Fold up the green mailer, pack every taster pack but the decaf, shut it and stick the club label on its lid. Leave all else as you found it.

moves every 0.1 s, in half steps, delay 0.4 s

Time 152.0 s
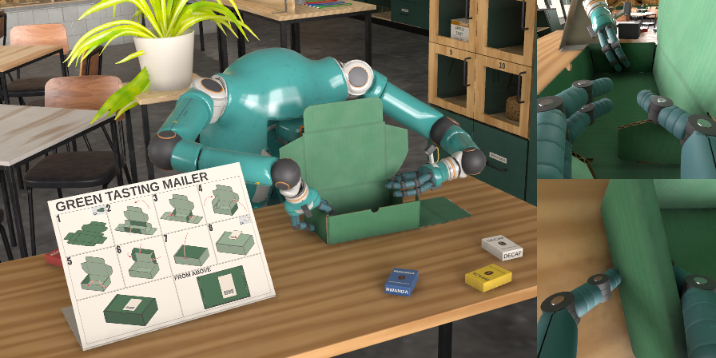C519 R517698718529578555590458511017t500487646i512516646m488524646e430642709 L570683739407515466467508594023t500519645i512479646m488479646e622677833

R498542509524510497500
hold
hold
hold
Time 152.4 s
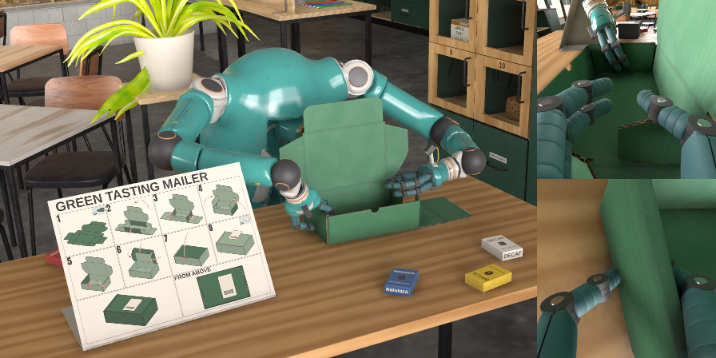C519 R517698718529578555590459511017t500486646i512517647m488525646e430642709 L570683739407515466467508594023t500519645i512479646m488479646e622677833

R496532507520508502500
R496522507516506506500
R497514509512504507500
R497506509506500507500
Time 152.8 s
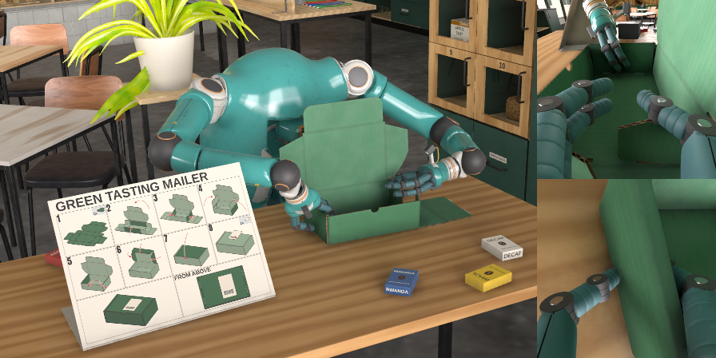C519 R517698718530577555590457510018t500486646i512517647m488525646e429642709 L570683739407515466467508594023t500519645i512479646m488479646e622677833

R498500513497496511500m500493499e511484497
R498498515489494514500i500495498m500496500
R498496515484492511500
R498500513482494510500
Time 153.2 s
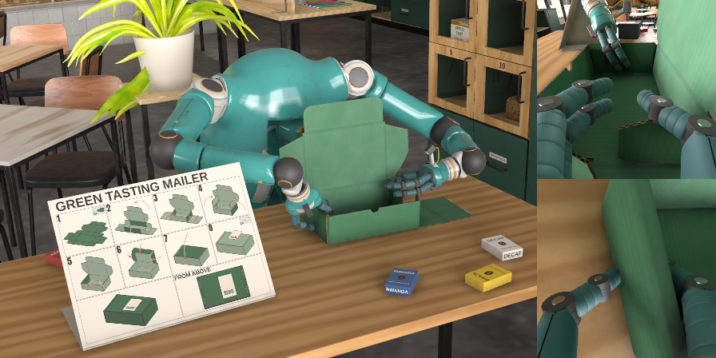C519 R516698719525580554592463513014t500487646i512517647m488519646e431641708 L570683739407515466467508594023t500520645i512479646m488479646e622677833

R499502511481496508500t500506498m500497499
R499502511485496505500i500496499
R500502508490498501500
R500502506494500500500i500495499
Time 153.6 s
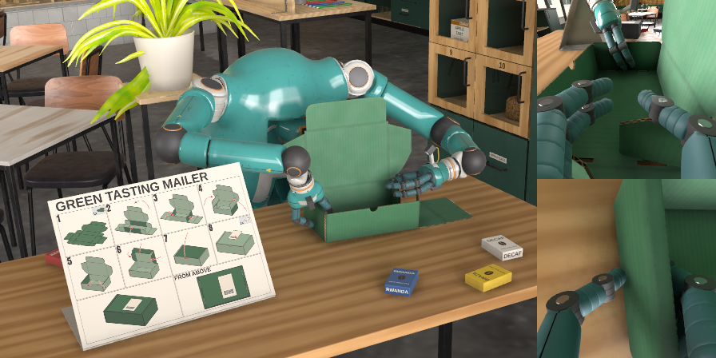C519 R515697721515588544594473522007t500492645i512516646m488516646e434636708 L570683738407515466467508594024t500520645i512479646m488479646e622677833

hold
hold
hold
R502502499495502497500t500510495i500493497m500495498
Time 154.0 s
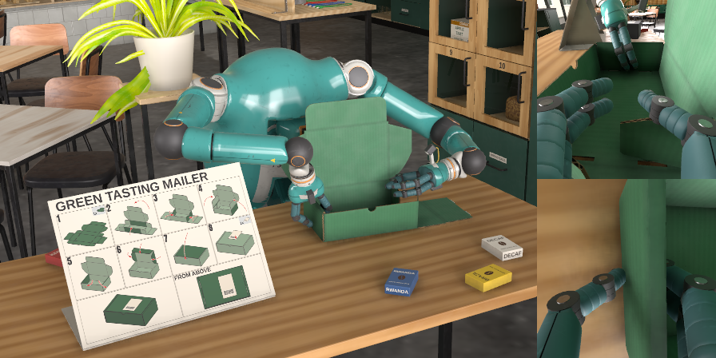C519 R514697723513592537594477525006t500492645i512516646m488515645e434634707 L570683738407515466467508594024t500520645i512479646m488479646e622677833

R502502501491504497500t500516492i500488496m500491497
R501500502491506497500
R501500502491506497500t500516492i500488496m500491497
R502500501489506497500
